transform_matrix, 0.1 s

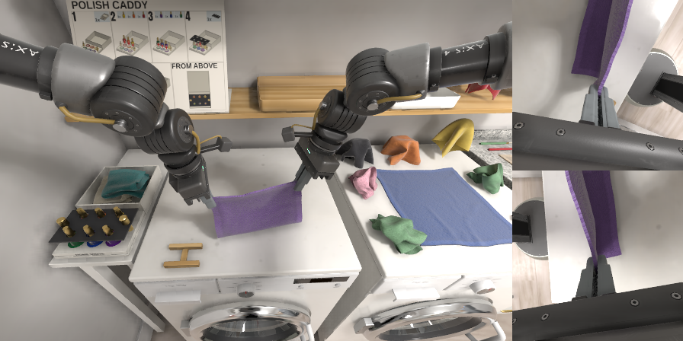R 519 -133 165, -1 30 -95, 98 20 5, 3. L 474 88 165, 9 -21 -97, -98 -20 -4, 3. Base. Head -3 41. Camera 134 -4 557, 75 -4 -66, -5 -100 0
right matrix: -0.207 0.978 -0.014 0.519 0.932 0.202 0.300 -0.133 0.296 0.049 -0.954 0.165; gripper: 0.003
left matrix: 0.188 -0.978 0.087 0.474 -0.956 -0.203 -0.211 0.088 0.224 -0.044 -0.974 0.165; gripper: 0.003
base: 0.000 0.000 0.000
head: -0.052 0.720

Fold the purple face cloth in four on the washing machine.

right matrix: -0.207 0.978 -0.014 0.499 0.932 0.202 0.299 -0.138 0.296 0.049 -0.954 0.148; gripper: 0.005
left matrix: 0.186 -0.979 0.086 0.454 -0.957 -0.200 -0.211 0.084 0.224 -0.043 -0.974 0.148; gripper: 0.000
head: -0.051 0.719
